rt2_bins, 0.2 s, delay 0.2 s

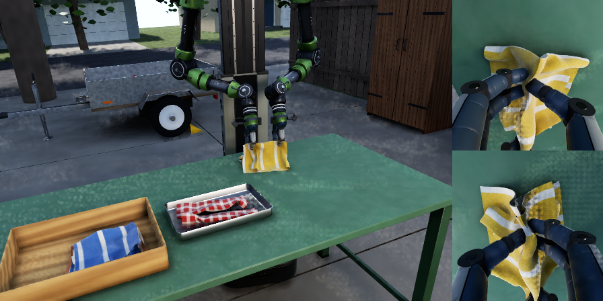R 275 -51 93, -4 0 -100, -100 0 4, 0, tips 0 -8 142, 12 8 144, -12 8 145. L 272 78 93, -6 0 -100, 100 0 -6, 0, tips 0 6 142, 12 -8 145, -12 -8 145. Base. Camera 1662 -363 673, -91 13 -39, 16 99 -5

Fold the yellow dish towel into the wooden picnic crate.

0 129 127 145 128 128 128 255 128 128 128 128 128 128 128 128 128 129 127 144 128 128 128 255 128 128 128 128 128 128 128 128 128 128 128 128
